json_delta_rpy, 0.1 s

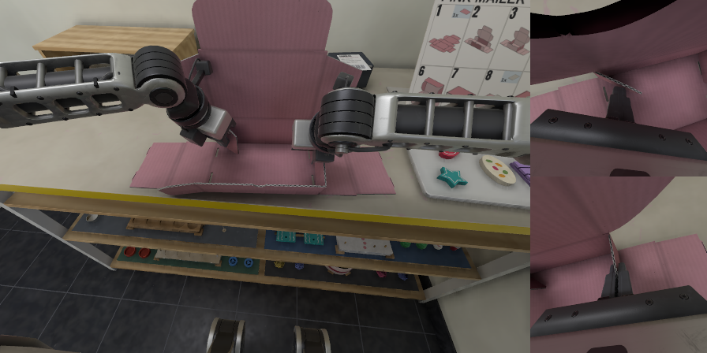R 485 -69 45, 63 2 -78, 3 -100 0, 2. L 484 135 45, 43 -19 -88, -40 -92 0, 0. Base. Head 5 50. Camera 116 7 367, 64 6 -76, 9 -100 0

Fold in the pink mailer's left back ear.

{"right": {"grip": 0.00}, "left": {"position": {"x": 5.2, "y": -4.5, "z": 0.0}, "rotation": {"roll": 0.1, "pitch": 0.0, "yaw": 3.2}}}
